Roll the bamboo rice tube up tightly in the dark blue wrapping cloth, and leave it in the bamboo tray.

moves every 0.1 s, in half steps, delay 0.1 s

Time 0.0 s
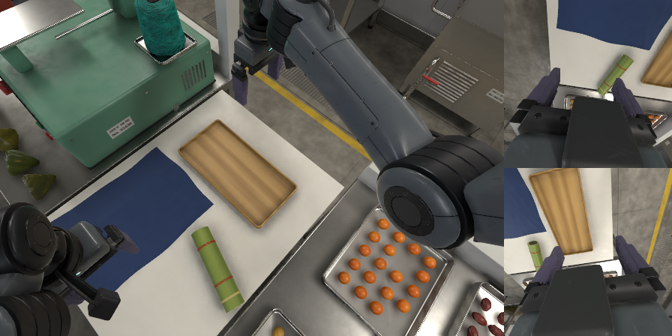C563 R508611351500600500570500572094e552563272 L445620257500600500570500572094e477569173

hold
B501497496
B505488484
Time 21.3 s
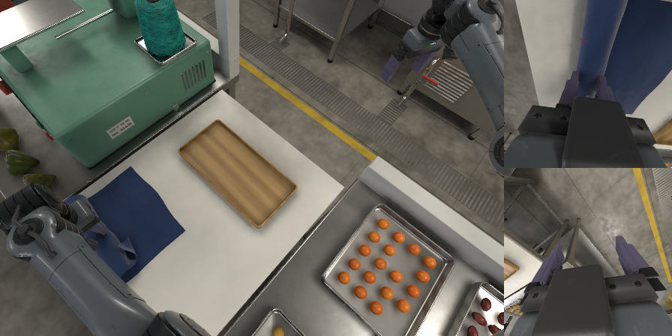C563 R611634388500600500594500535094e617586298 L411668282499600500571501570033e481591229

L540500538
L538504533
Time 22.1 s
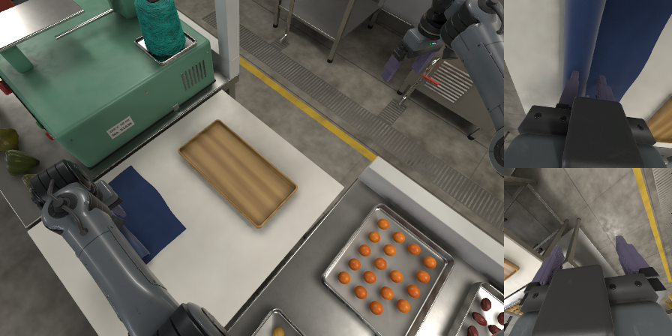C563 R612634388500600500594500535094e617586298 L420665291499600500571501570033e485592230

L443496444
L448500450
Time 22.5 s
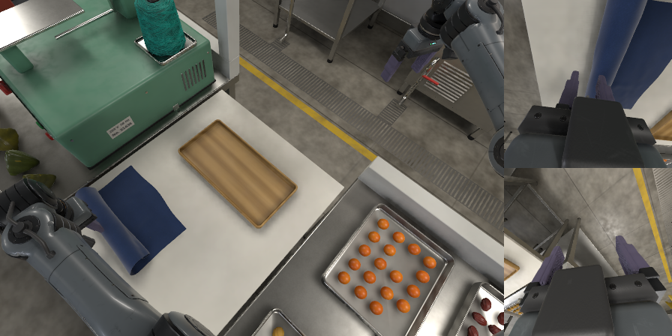C563 R611634388500600500594500535094e617586298 L410663280500600500571500570033e482592229

L495500495
hold
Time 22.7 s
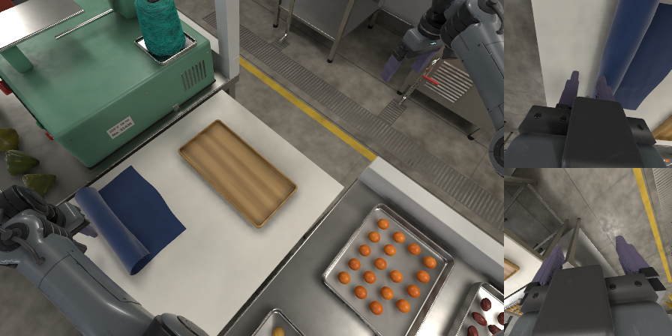C563 R611634388500600500594500535094e617586298 L408663279500600500571500570033e481591228

L500500500
L500504500
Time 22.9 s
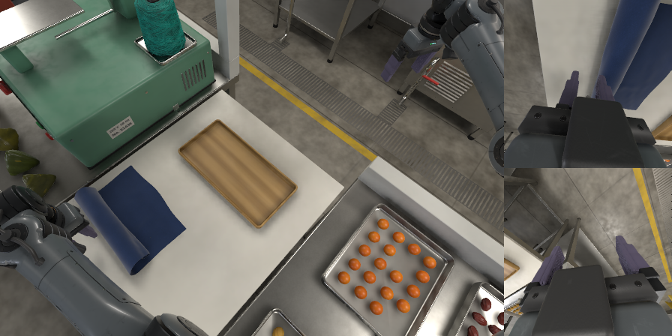C563 R611634388500600500594500535094e617586298 L408663278499600500571500570033e481591228

L502520500
L505532503
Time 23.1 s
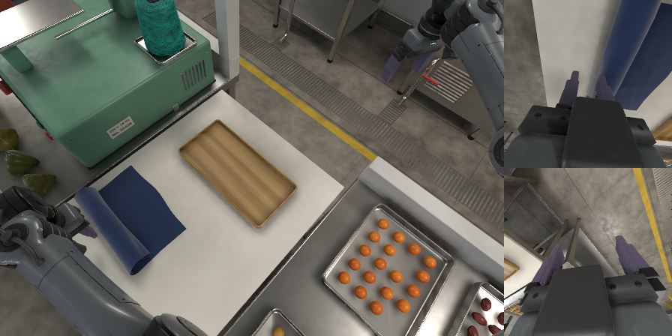C563 R611634388500600500594500535094e617586298 L408664278499600500571501570033e481591228

L517520516
L529502530
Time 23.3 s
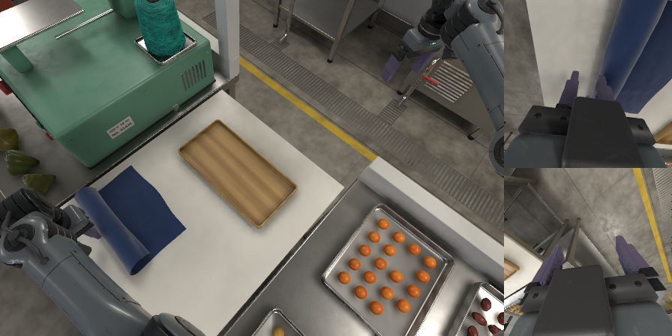C563 R611634388500600500594500535094e617586298 L408668279500600500571501570033e480591228

L538496537
L542498538
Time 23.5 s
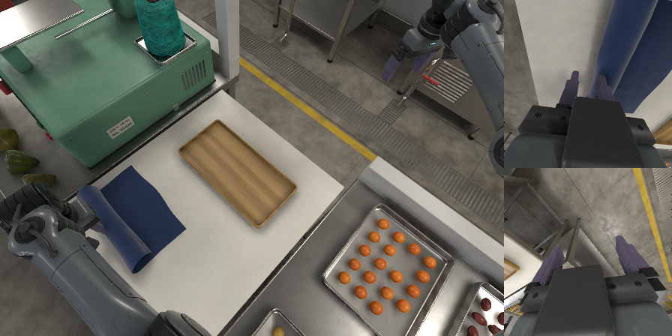C563 R611634388500600500594500535094e617586298 L412667283499600500571501570033e481591229

L545502540
L543506540
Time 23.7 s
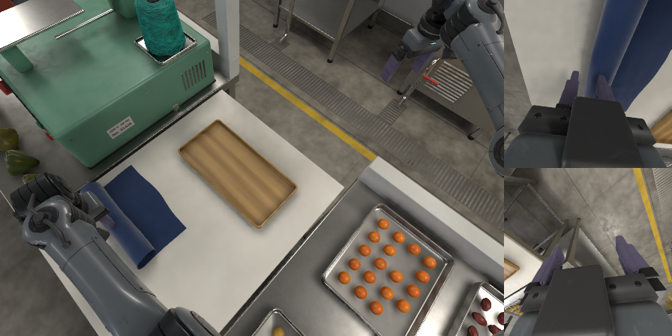C563 R611634388500600500594500535094e617586298 L416666287499600500571500570033e483592230

L542510538
L542512536
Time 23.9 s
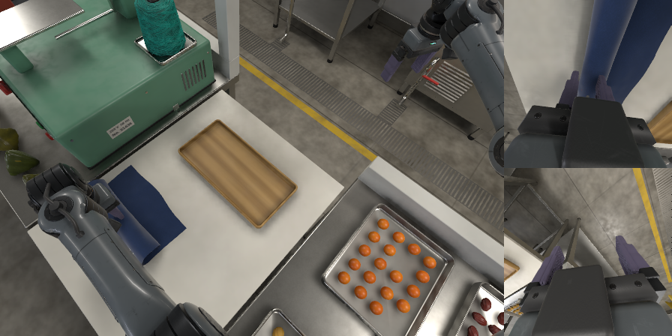C563 R611634388500600500594500535094e617586298 L421667292500600500571500570033e485592231

L542506536
L540498538
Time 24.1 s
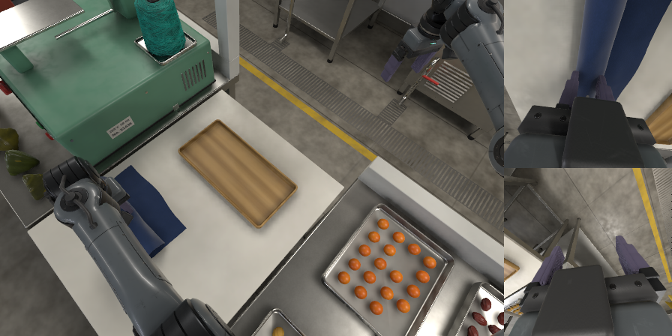C563 R611634388500600500594500535094e617586298 L425668296500600500571501570033e486592232

L541496540
L543500540
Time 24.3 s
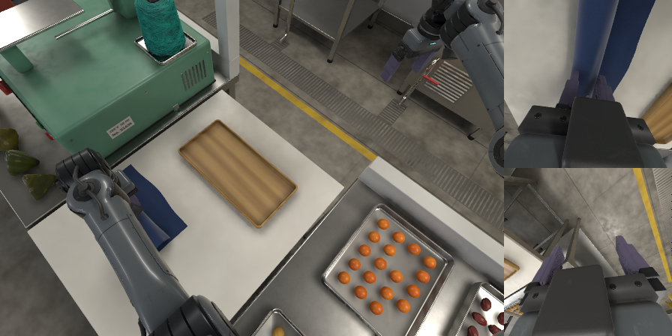C563 R611634388500600500594500535094e617586298 L429667300499600500571501570033e487592233

L538504533500500498500
L528506524
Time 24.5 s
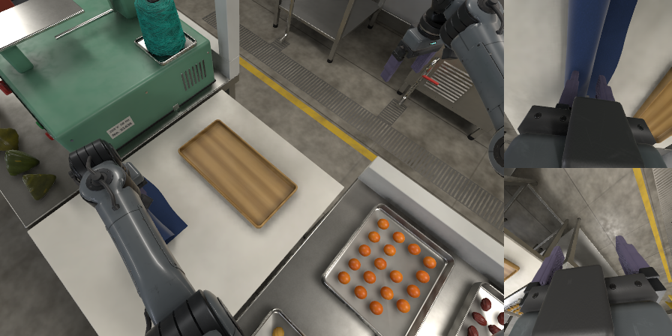C563 R611634388500600500594500535094e617586298 L434666304499600499571501570033e488592234

L516500512
L504494501
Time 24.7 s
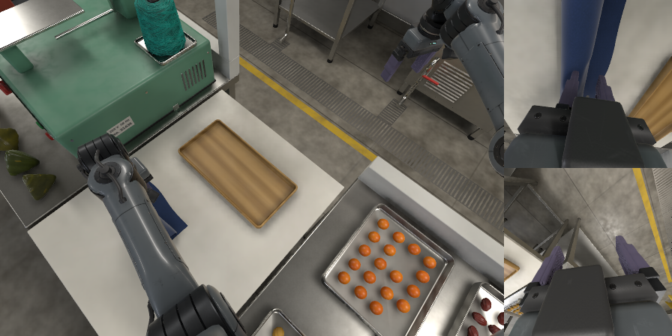C563 R611634388500600500594500535094e617586298 L436666307499600499571501571033e489592236

L488484488
L472478474
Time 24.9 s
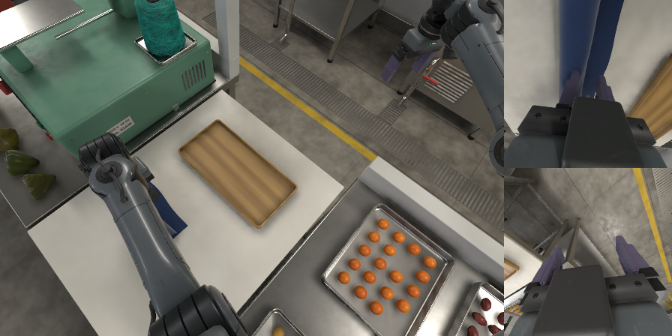C563 R612634388500600500594500535094e617586298 L436665306500600499571501570033e489592236

L455486457
L443498444
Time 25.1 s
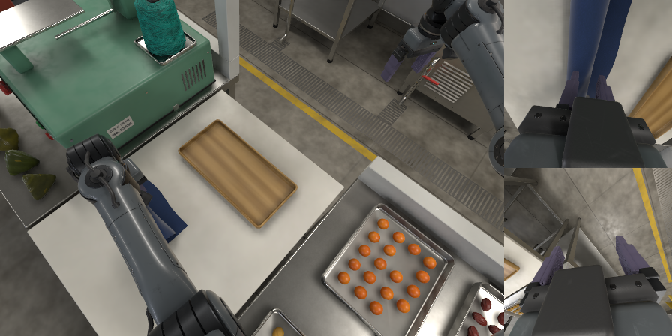C563 R611634388500600500594500535094e617586298 L432663303500600500571500570033e489592234

L448502450
L462500463
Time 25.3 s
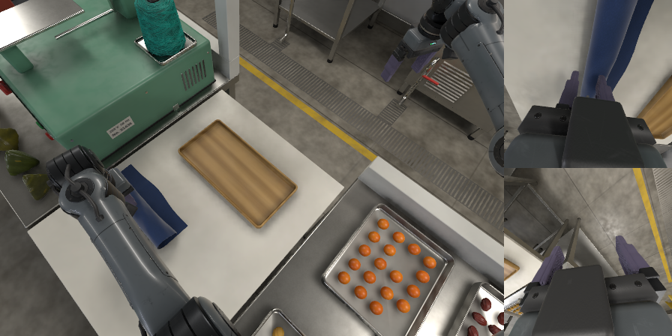C563 R611634388500600500594500535094e617586298 L426663296500600499571500571033e488592232

L481500483
hold
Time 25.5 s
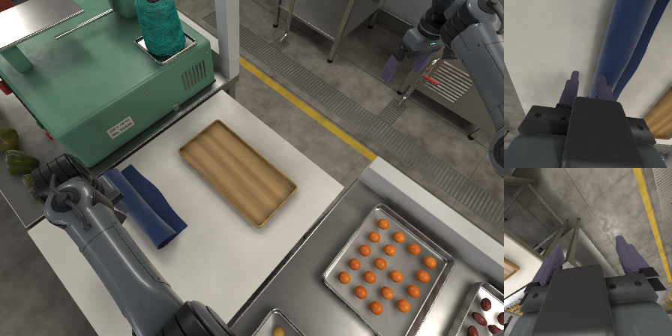C563 R611634388500600500594500535094e617586298 L422663293500600500571500570033e487592231

L500500500
hold
L500504498
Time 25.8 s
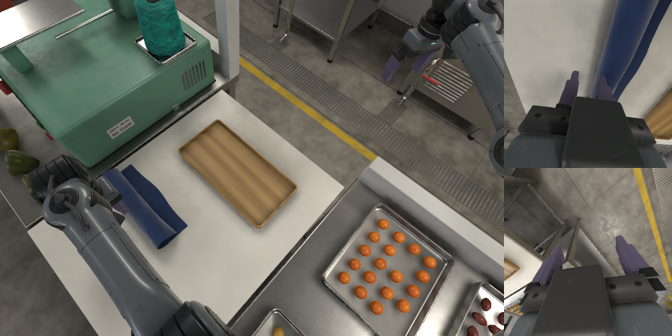C563 R611634388500600500594500535094e617586298 L422663293500600500571500570033e486592231

L497520496
L498532498
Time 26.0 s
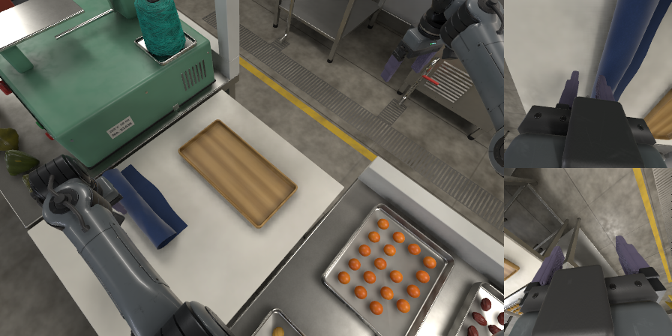C563 R611634388500600500594500535094e617586298 L422663293500600499571500570033e486592231

L512520512502500500500
L529502528
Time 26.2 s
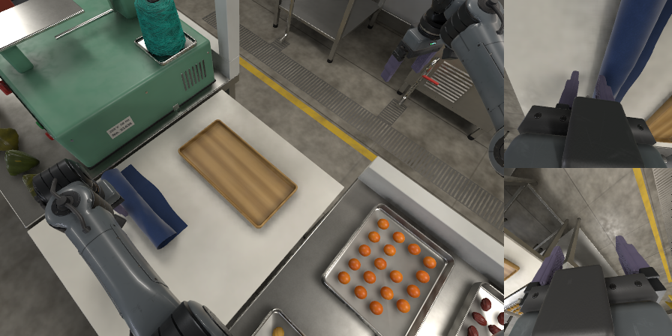C563 R611634388500600500594500535094e617586298 L422667292500600499571500570033e485592231

L538496537
L540496538
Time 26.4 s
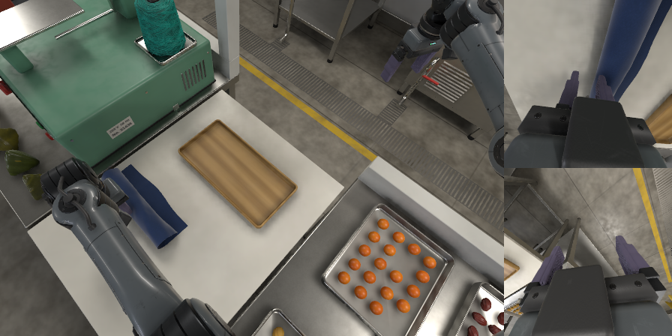C563 R611634388500600500594500535094e617586298 L425667295500600500571500571033e487592232

L542500538
L542504538
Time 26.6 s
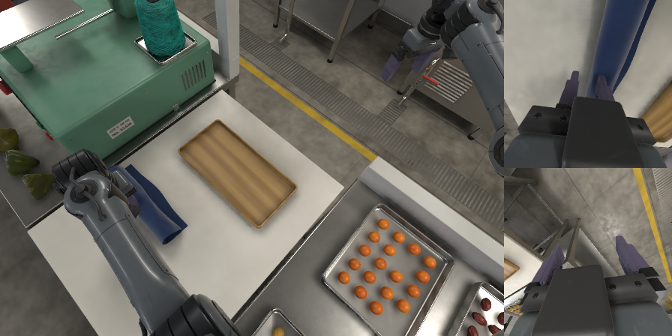C563 R611634388500600500594500535094e617586298 L429666299500600500571500570033e488592233

L542506538
L542510538
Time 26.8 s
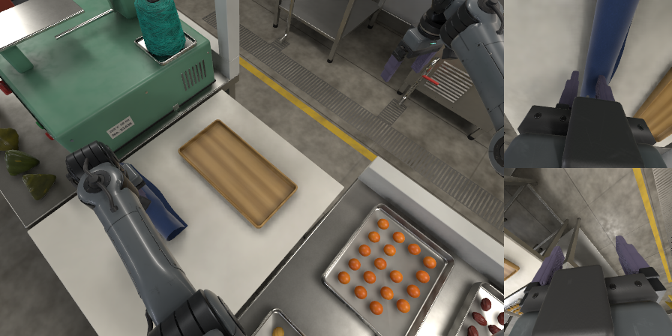C563 R611634388500600500594500535094e617586298 L433666304500600500571500570033e489592235

L540506536
L538498537
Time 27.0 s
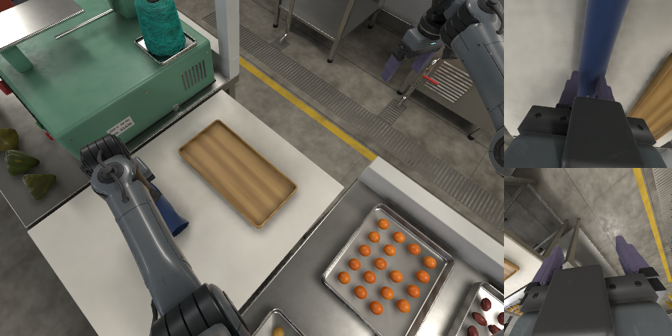C563 R611634388500600500594500535094e617586298 L438667308500600500571500570033e490592237

L540496538
L543500540
